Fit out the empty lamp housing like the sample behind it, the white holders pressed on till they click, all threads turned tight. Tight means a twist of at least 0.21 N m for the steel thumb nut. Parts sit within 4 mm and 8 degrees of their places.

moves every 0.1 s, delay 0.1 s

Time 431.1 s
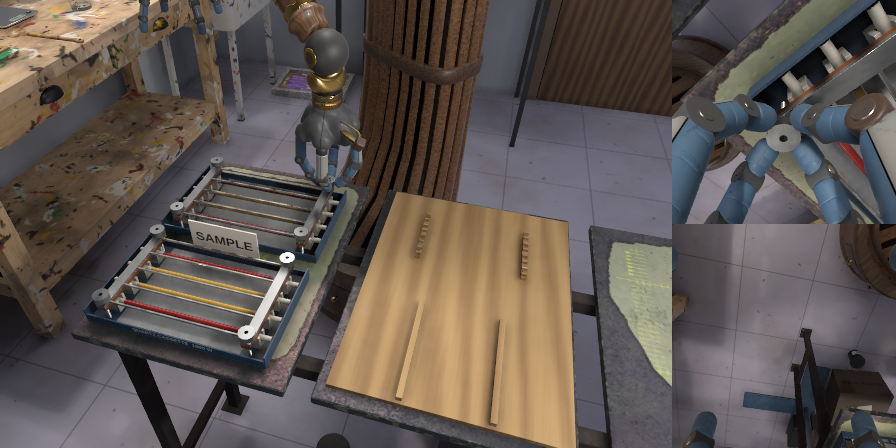C541 R396622612500600500563500423195t500390679i609500679m500609679r391500679e409564714 L497665482500600500471500404022t500520678i521499678m499479678r479502678e453527548

L502499500500554501500m503515492
L502499500500554501500
L502499500500554500500
L502499499500554500500
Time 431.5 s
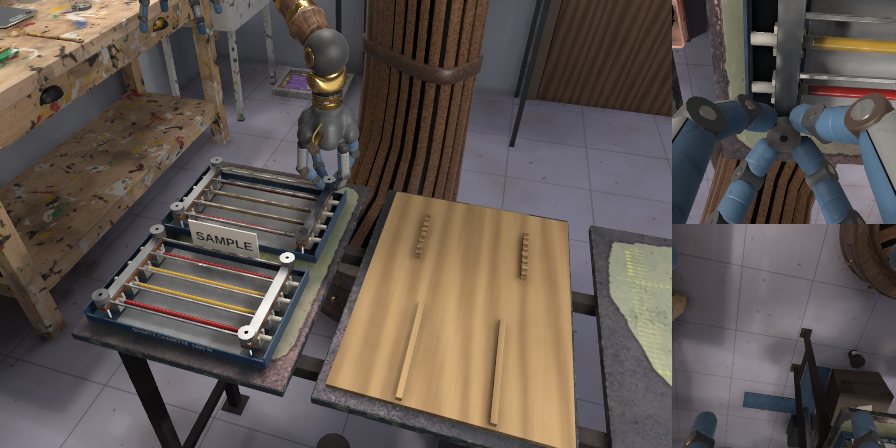C541 R396622612500600500563500423195t500390679i609500679m500609679r391500679e409564714 L497665482501600500406501466021t500520678i520499678m499479678r479501678e457546565

L502499499500554501500
L502499499500554501500
L502499499500554501500i484503491r516496491e517534520
L502499499500554500500
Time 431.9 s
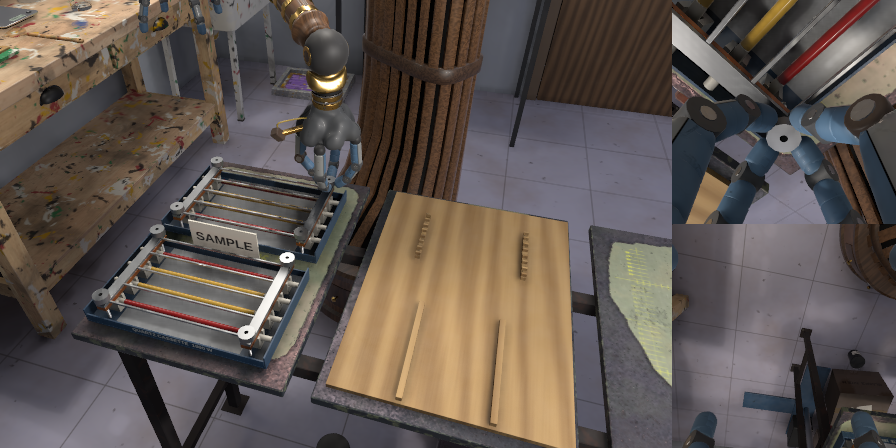C541 R396622612500600500563500423195t500390679i609500679m500609679r391500679e409564714 L497665482500600500407500537021t500520678i520499678m499479678r479501678e462558573

L502499499500554500500
L502498499500554501500
L502498499500554501500
L502499499500554500500
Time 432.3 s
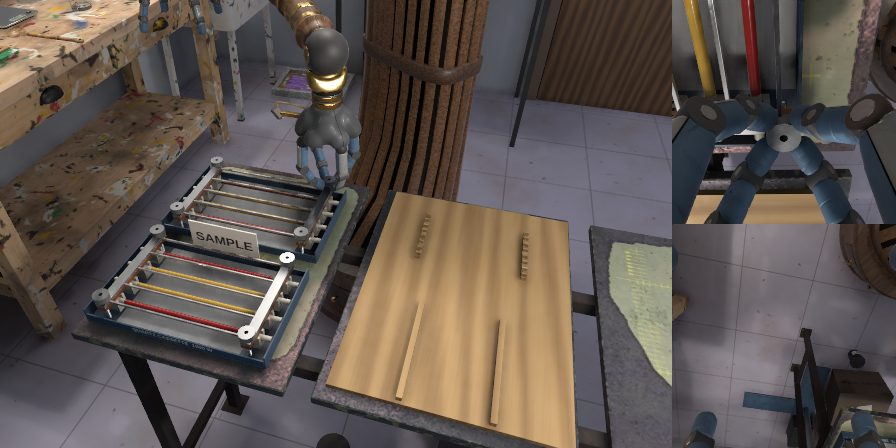C541 R396622612500600500563500423195t500390679i609500679m500609679r391500679e409565714 L497665482500600500473500596022t500520678i520500678m499479678r479501678e476579583

L502498499500554500500i484503491m504515492r516496491
L502498499500553501500
L502499499500553501500
L501498499501554501500
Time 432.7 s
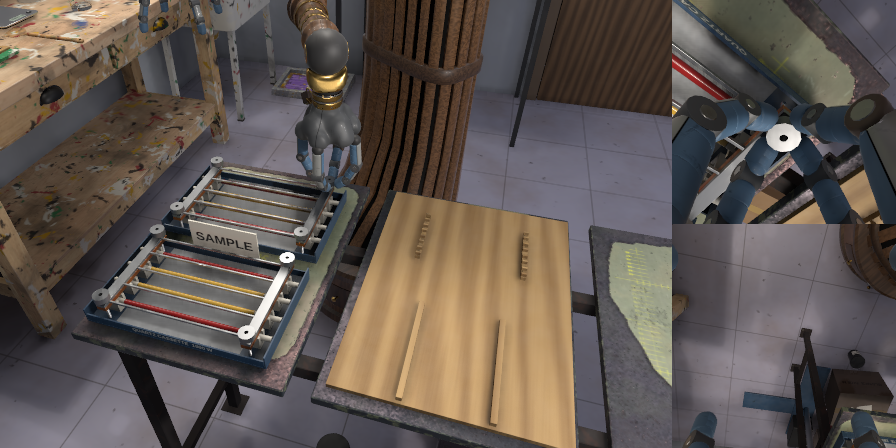C541 R396622612500600500563500423195t500390679i609500679m500609679r391500679e409565714 L497665482500600499552500585022t500520678i521501678m500479678r480500678e492596587

L501498499501554500500
L501499499500552501500t500492496i487502493m502511494r512498494e542531494
L502498500500545501500t500497499i495500498m500504498r504499498
L502498500500534501500t500501500i501500500m500499500r499500500
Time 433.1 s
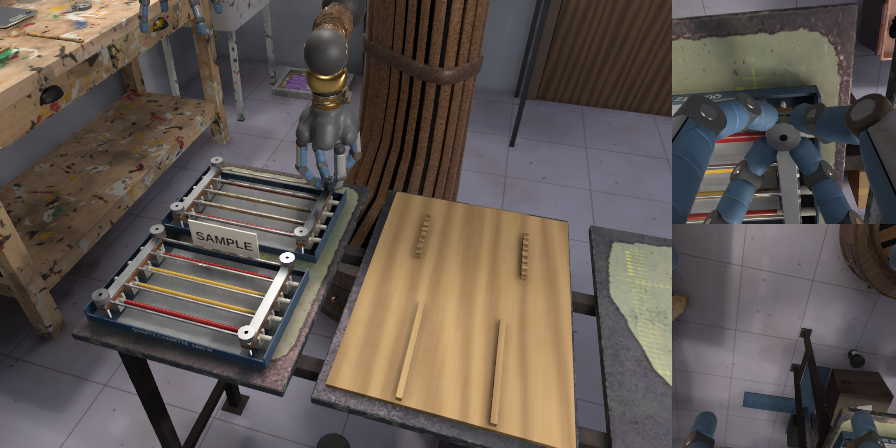C541 R396622612500600500563500423195t500390679i609500679m500609679r391500679e409564714 L497665482500600500595500533022t500521678i521501678m500479678r480500678e506607585

L501499500500519501500t500501500m500499500r499500500
L501499499500504501500t500502500i502501500m500498500r498500500
L501499500501488500500t500502500i502500500m500498500r498500500
L502500500501473500500t500503500i503500500m500497500r497500500
